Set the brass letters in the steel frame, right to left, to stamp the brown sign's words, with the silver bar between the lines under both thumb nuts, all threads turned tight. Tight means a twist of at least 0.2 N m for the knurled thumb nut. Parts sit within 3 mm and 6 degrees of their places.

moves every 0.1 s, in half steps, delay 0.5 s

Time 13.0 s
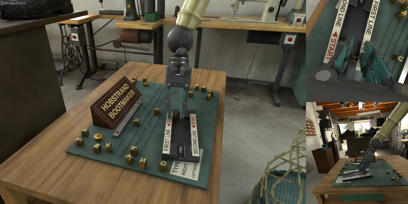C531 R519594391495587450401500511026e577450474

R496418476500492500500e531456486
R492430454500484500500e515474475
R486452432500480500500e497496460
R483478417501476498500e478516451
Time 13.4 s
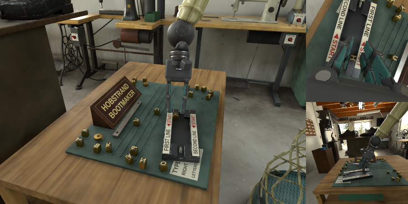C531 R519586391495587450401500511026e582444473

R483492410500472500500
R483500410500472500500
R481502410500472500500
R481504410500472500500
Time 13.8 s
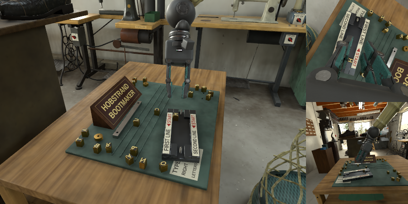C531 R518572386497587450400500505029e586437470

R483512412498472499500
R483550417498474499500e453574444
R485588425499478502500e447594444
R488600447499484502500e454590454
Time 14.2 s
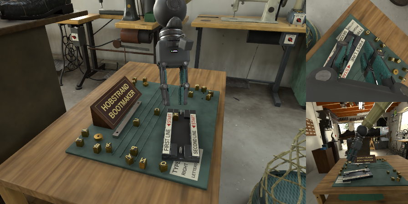C531 R514569365509587451401501483029e578444454

R494586467499490502500
R497550487
hold
hold
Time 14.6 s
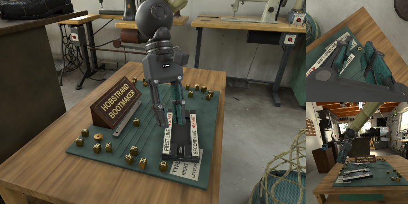C531 R510573349518587454406501465029e572454444

R501498502500500500500
hold
R500500500
R500502500
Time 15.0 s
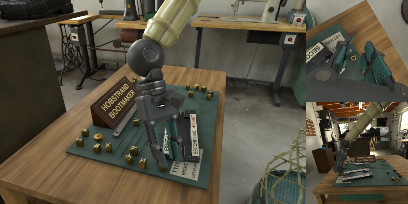C531 R508591340522587455410501457029e564469436

R500514500
R498528499
R500528500500502500500
R500520500
R502508501
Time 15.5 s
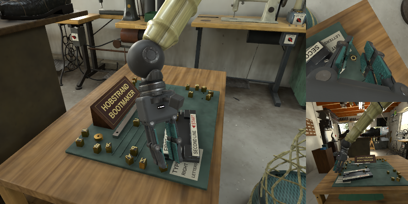C531 R509591341522587455410500457029e564469436

hold
R500500500500500500483
hold
hold
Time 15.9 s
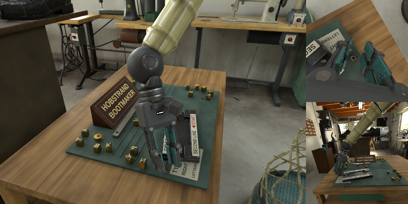C531 R508595341521587455409500458029e563472435

hold
hold
R500500500500500500494
hold
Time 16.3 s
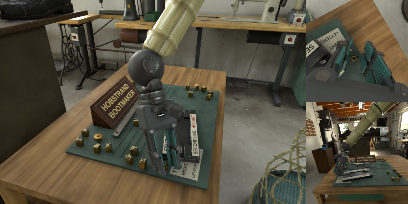C531 R508596341521587455409500458017e563473435

hold
R502484501
R501466502
R505448518500506500500
R510442540500514500500
R515454573498524499500
R523476598498532499500e531438583
R526492611500538500500e534442588
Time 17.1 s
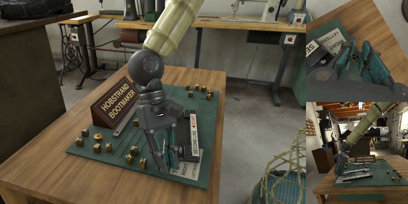C531 R508595341521587455409500458017e563472436

R525498615500538500500
R526502611501538498500
R525506606501536498500
R520510584502528499500
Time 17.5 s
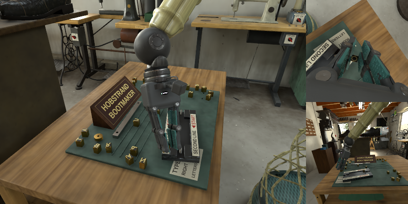C531 R510585349516587453405500467017e568460443

R514514556502518501500
R505510526
R500504506
hold
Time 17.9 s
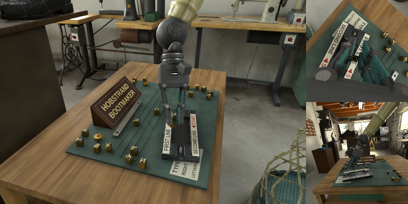C531 R516584376500586450400500499017e578447466

hold
R500512500500502500500
R499526502
R499528502
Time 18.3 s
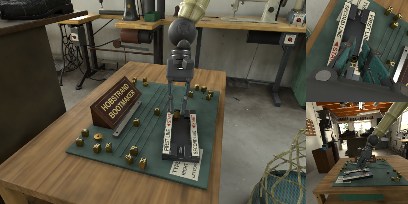C531 R519587387494587450401500511017e580445470

R498522501
R497514503
R496508505
R496504505
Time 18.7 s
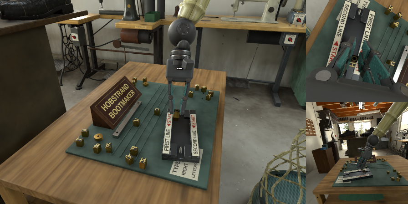C531 R519588387494587451401500511017e578447470

R498506501
R498504501
hold
hold
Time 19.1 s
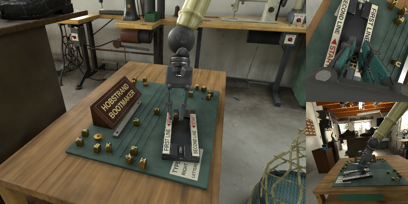C531 R518593387494587450401500511017e577449470

R500500500500500500510
R501500498500500500509
R501500498
hold
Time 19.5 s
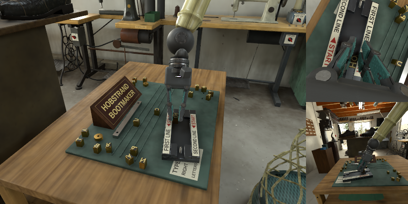C531 R518593388495587450401500511017e576450471

hold
hold
hold
R500484500
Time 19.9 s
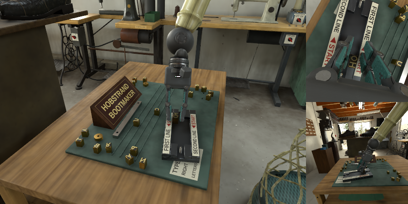C531 R518593388495586450401500511026e576450471

R500466500
R501452498
R502444501502498501503e526464503
R504436509500494500500e532462513
R507430519500488500500e537462525
R517436536500476500500e534472542
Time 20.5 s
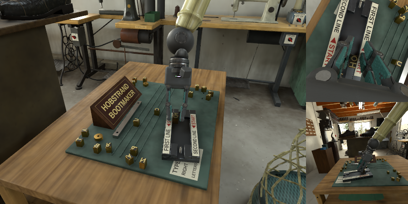C531 R518591388495587450401500511026e578448471

R526450555500462500500
R533468575501450498500
R538484587501442498500
R539494592501438498500
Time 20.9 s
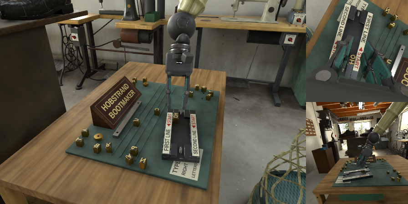C531 R519579389496587450400500508029e585440473

R541500594501438498500e510528571
R542502597501436498500
R542502597501436498500
R543502595502436499500
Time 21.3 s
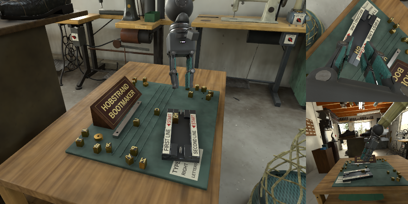C531 R525569402510587452402500478029e590439488

R541504592502436499500e512514539
R543516595502436499500e508520538
R541534594501438498500e502522532
R536564582501446498500e486532521
